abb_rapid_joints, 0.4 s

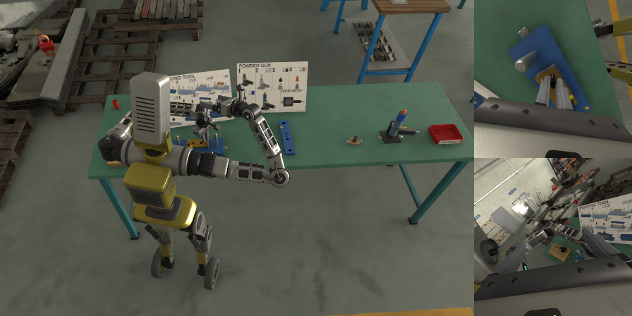R joints 25 80 28 130 -40 58 10, 289 -182 501, 37 91 -20, 83 -42 -36, 110. L joints 83 -1 -92 81 84 -87 143, 401 -87 100, -1 -1 -100, -87 49 0, 12. Torso joints 467. Base. Camera -762 -533 1518, 60 14 -79, 22 -98 -1
T_ROB_R: MoveAbsJ [25.4,80.3,28.0,129.5,-39.9,58.5,10.1], vmax, fine, tool0;
T_ROB_R: g_MoveTo 110.0;
T_ROB_L: MoveAbsJ [83.2,-0.8,-91.7,81.4,84.2,-86.7,143.3], vmax, fine, tool0;
T_ROB_L: g_MoveTo 12.1;
Set_torso [466.7];
Set_base [0.0,0.0,0.0];

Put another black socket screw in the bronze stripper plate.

T_ROB_L: MoveAbsJ [81.9,-0.9,-92.6,81.1,83.1,-85.7,143.3], vmax, fine, tool0;
T_ROB_L: g_MoveTo 0.2;
Set_base [-0.3,0.0,0.0];
